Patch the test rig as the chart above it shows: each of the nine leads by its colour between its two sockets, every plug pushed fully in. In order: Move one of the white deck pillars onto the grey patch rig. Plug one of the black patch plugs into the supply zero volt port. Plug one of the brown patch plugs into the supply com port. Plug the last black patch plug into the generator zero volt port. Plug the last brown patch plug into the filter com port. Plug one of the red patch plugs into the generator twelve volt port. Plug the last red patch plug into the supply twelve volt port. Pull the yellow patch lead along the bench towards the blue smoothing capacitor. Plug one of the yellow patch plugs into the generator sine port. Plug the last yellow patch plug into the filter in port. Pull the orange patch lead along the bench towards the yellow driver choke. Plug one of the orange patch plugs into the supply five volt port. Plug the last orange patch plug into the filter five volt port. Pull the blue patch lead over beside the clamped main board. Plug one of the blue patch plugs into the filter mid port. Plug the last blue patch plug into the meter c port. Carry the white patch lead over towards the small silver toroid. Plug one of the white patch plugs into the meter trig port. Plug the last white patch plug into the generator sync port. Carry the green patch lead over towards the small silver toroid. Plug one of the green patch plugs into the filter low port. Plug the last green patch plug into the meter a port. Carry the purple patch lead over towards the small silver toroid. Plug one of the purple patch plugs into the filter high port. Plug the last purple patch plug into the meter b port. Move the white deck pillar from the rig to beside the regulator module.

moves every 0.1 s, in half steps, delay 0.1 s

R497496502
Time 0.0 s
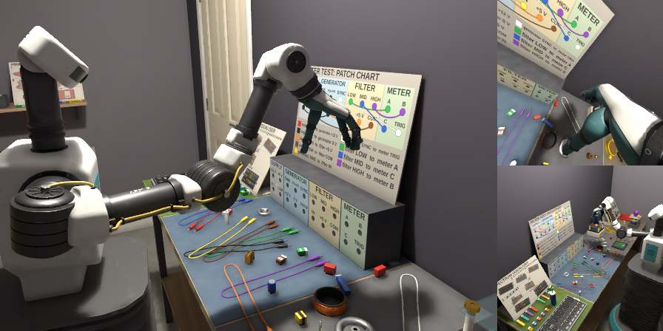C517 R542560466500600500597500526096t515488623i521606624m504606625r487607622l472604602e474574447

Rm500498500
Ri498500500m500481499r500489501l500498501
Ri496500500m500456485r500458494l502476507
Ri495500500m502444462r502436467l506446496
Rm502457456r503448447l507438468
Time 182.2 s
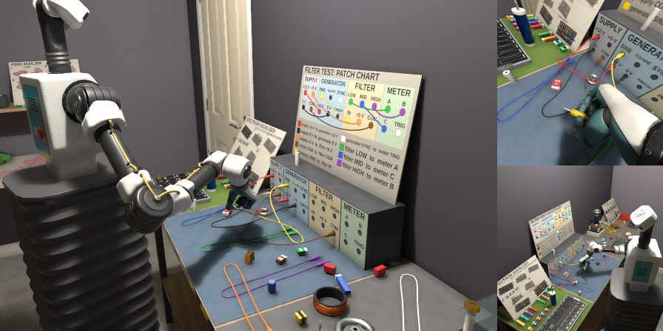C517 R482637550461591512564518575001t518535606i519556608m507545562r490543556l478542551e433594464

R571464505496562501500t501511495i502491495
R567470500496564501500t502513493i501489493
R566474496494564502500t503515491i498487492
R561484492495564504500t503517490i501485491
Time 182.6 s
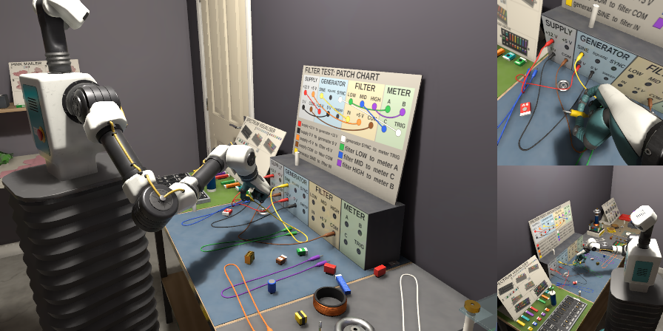C517 R497630551468591526589520541001t517535606i521556607m507545562r489543556l478542551e435596470

R557490490496562505500t503518489i502484490
R553500488495564506500t503519489i502483489
R550506488496564508500
R546512486499564508500
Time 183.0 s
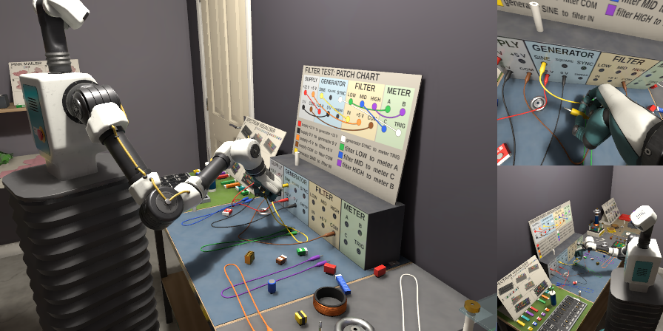C517 R509628549478591535597524498000t518535606i519556607m507545562r489543556l478542551e436601481

R543518483502562509500
R541524482502562509500t503517490i503484490
R541530482500564507500t503518489i503484489
R540534483502564506500t503519488i503483488
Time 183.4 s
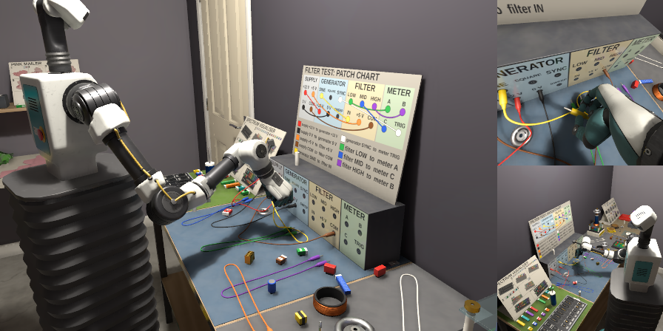C517 R519632546489590543586530458000t518536606i519556608m507545562r489543556l478542551e438604492

R538538484501562504500
R538544484501562504500t502517490i503485490
R539548486500560503500t502518489i503484489
R540548493498550501500i503483488
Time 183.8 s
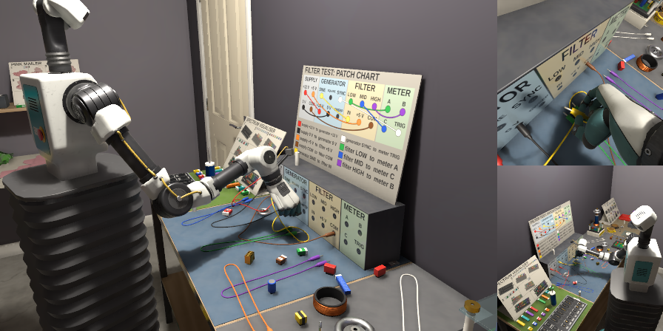C517 R528640542505589545559534426000t519536606i519556608m507545562r489543556l478542551e440605503

R538538501498534501500
R528524507500518500500
R514510505
Rt502517490i503485490
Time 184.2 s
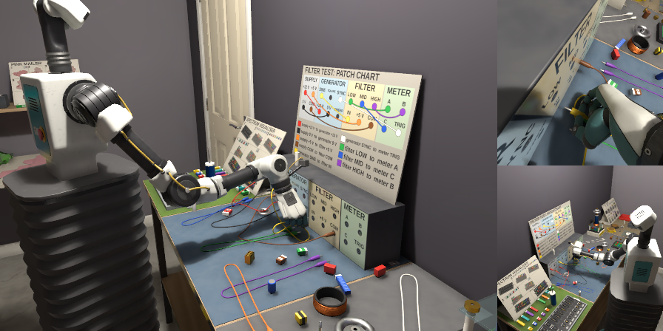C517 R537649542515589542537535414000t519536606i519556608m507545562r489543556l478542551e444602514

R497494500499500498500t502513493i502488493
Rt501508496i501492496r500501499l500501499
hold
hold
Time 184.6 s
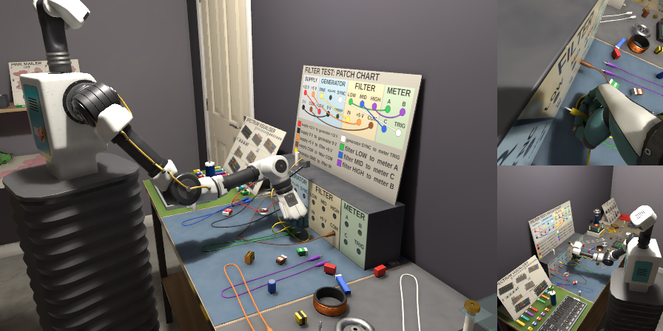C517 R537649542516589542536534413000t519535606i519556608m507545562r490543555l478542551e444602515

Rl500500501
R496496498
hold
Rr500499501
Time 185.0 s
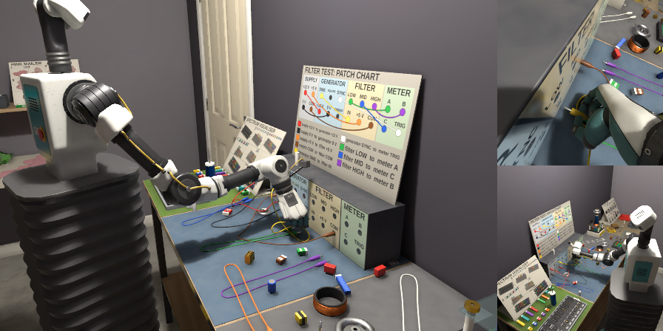C517 R537649542516589542536534413001t519535606i519556608m507545562r490544555l477542551e444602514

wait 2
R498496501
R502496503
R508496504
R509496506
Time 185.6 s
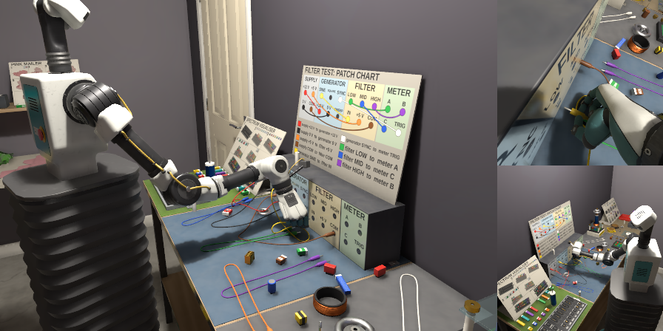C517 R537649542516589542536534413001t519535606i519556608m507545562r490543556l477542551e444602515

R508496504
R505496504
R505494504
R504496502
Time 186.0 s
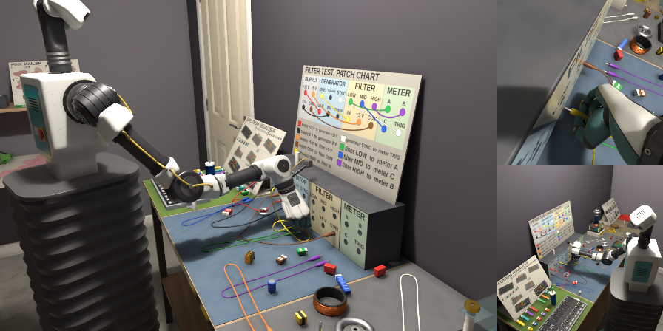C517 R539649543516589542536534413001t519535606i519556608m507545562r490543556l477542551e446601517

R501496502
R501496502500498500500
R501496502
R501496502498498501500
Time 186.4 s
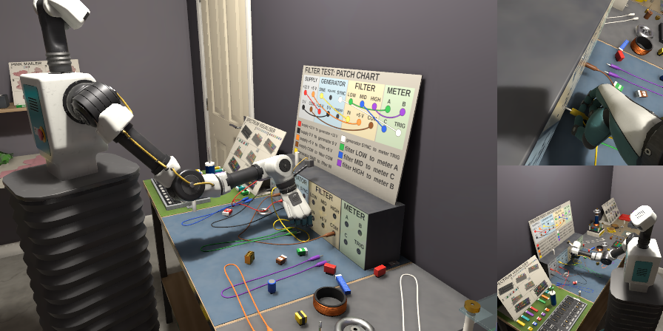C517 R540649543515589542537534414001t519535606i519556608m507545562r490543556l477542551e446600517

R501494502498498501500
R502494503
R501496502500498500500t501510495i502491495
Rt501512494i502489494
